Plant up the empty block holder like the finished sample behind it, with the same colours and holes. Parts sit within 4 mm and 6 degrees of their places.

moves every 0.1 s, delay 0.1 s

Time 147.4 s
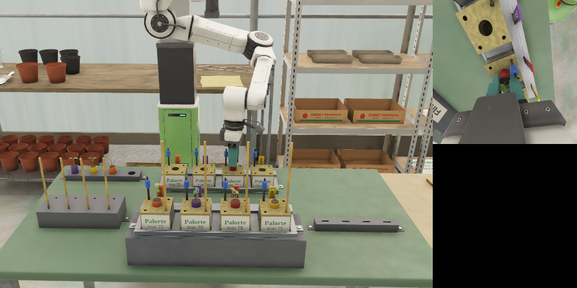C524 R515663569500600500520500598023e539577643

R500506500
R500505500
R500505500
R500505500
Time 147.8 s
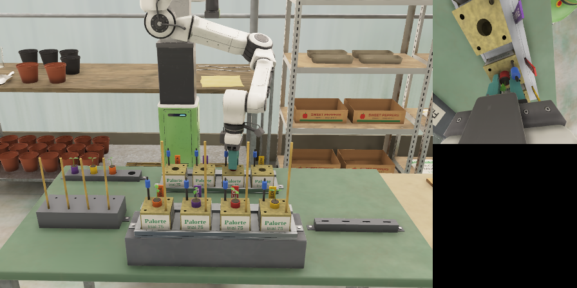C524 R515665569500600500520500598023e539579643

R500504500
hold
hold
R500500500500500500515
hold
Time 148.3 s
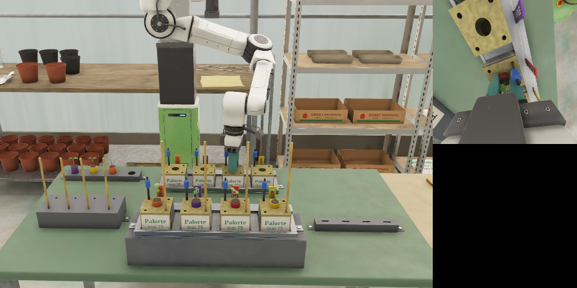C524 R515667569500600500520500598023e539580642

hold
hold
hold
hold
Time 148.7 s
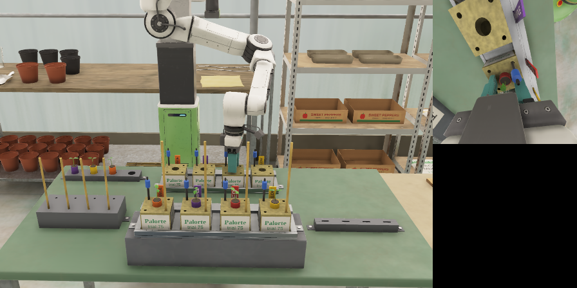C524 R515667569500600500520500598038e539580642

R500496500
R500485500
R500471500
R500456501e507471504
R498450501
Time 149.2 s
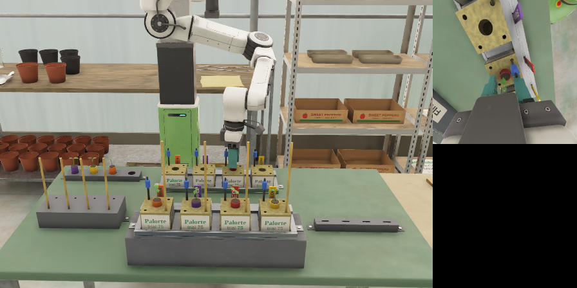C524 R515661569500600500520500598038e540577643

R494455501500500500500
R486465502500499500500
R469476504500493500500
R454484506500487500500
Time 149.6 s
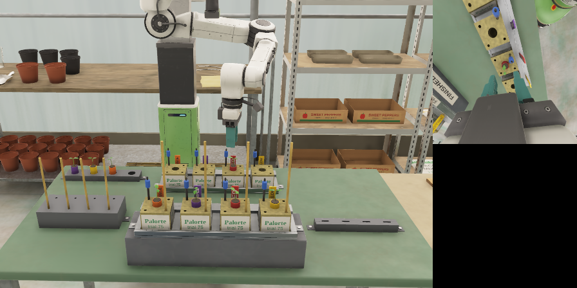C524 R512642569500600500520500598038e542565644

R445491507500483500500e499502480
R444496508500482500500
R444499508500481500500
R444500508501480501500
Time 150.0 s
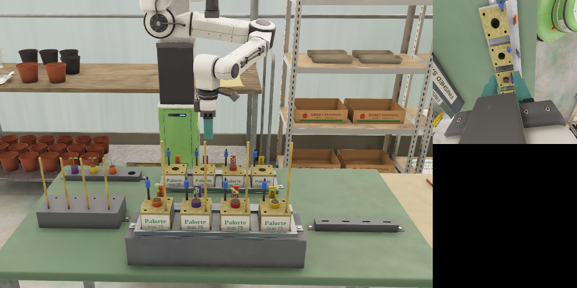C524 R491637572500600499498501600038e541566637

R444501507501480501500
R444502507500480500500
R444503508500480500500
R444505508500480500500e475525451
